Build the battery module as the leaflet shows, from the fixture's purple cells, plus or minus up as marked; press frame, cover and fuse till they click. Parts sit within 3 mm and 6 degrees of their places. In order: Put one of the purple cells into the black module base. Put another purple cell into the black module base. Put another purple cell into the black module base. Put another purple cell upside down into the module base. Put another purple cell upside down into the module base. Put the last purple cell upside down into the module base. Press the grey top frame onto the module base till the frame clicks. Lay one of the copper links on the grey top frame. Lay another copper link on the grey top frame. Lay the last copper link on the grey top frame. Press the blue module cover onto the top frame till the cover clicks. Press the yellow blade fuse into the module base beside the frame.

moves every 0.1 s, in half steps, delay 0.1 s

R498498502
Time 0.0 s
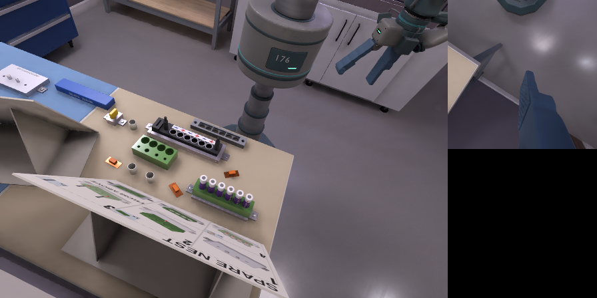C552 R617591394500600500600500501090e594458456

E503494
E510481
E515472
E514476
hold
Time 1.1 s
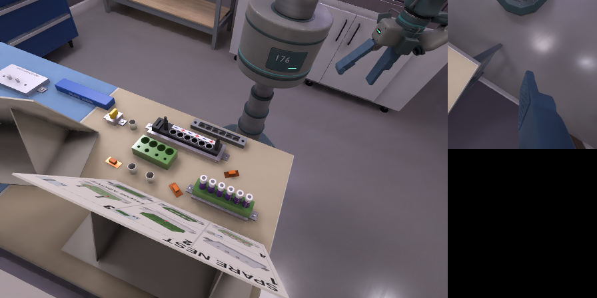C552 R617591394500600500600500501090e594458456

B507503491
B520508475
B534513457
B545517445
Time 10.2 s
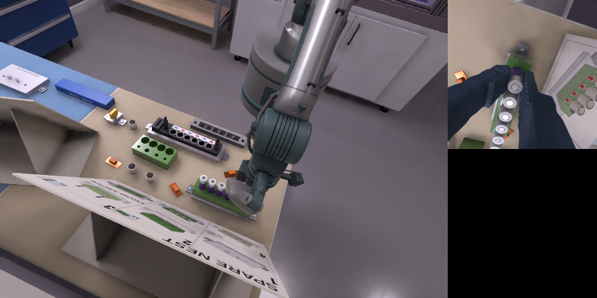C552 R535634315500600500464500407017e559515389

R504444516
R510456548
R515480578
R502496589
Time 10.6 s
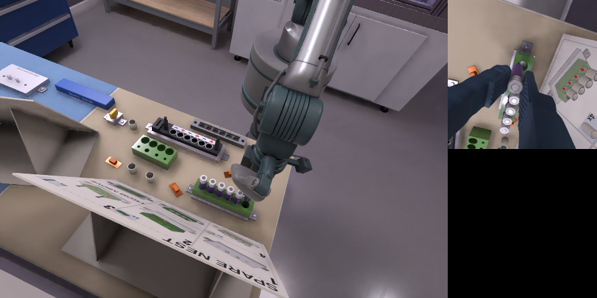C552 R536625319500600500464500407017e561508395

R478498581
R443500563
R415502546
R401502538
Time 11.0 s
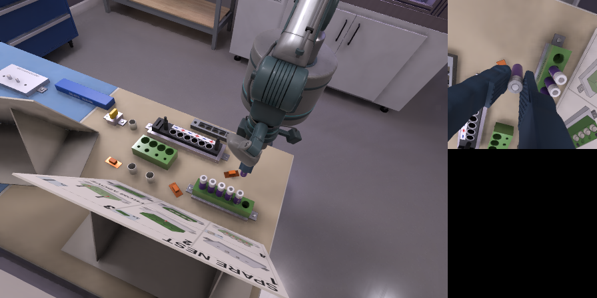C552 R531625335500600499464499407017e559500404

R401500538
R420498548
R445500562
R480500583
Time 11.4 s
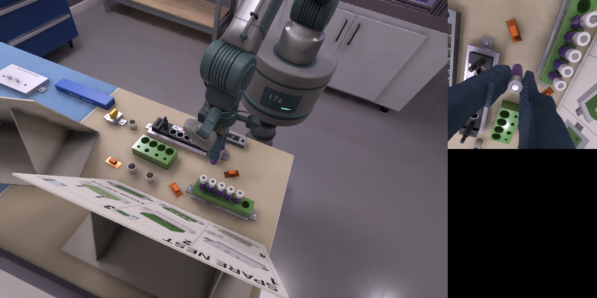C552 R511626343501600500464500407017e549502408

R507500591
R516510573
R512518542
R506516515
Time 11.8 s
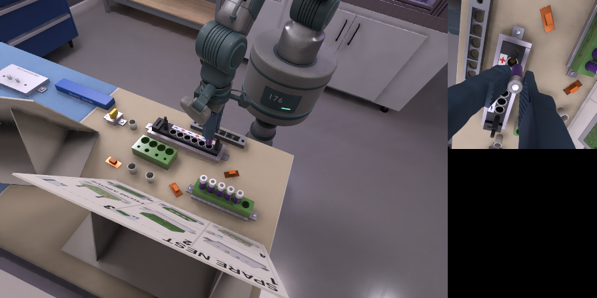C552 R509627360500600499464499407017e549496416

hold
hold
R503496503
hold
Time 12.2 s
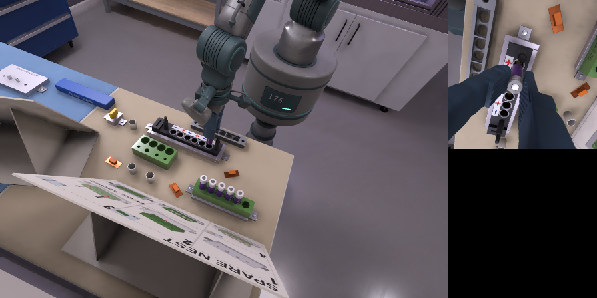C552 R509629362500600500464500407017e548496416

hold
R504512499
R504526499
R504532499
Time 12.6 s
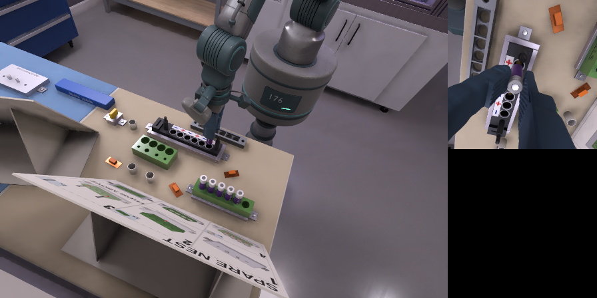C552 R509630362500600500464500407017e548497415

R503526501
R503518503
R501510504
R503504501
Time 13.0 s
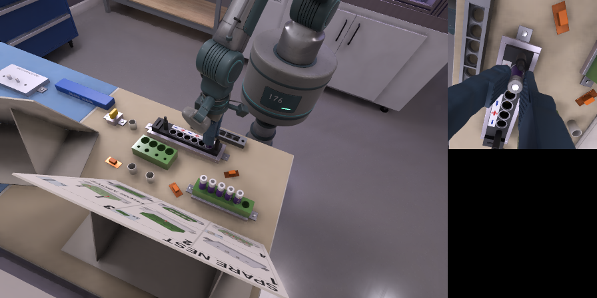C552 R510637361500600500464500407017e546500412

R503500501
hold
hold
R503498501500498500510
R503498501500498500508
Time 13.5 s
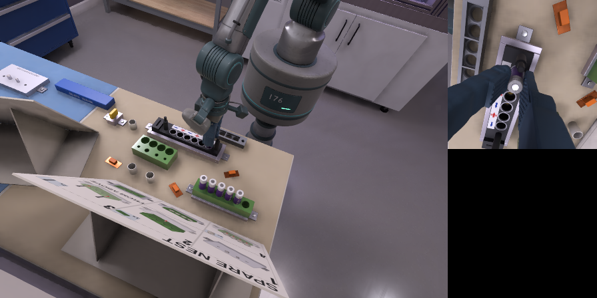C552 R510638361500600500464500407017e545500412

hold
hold
R503488501
R500474500
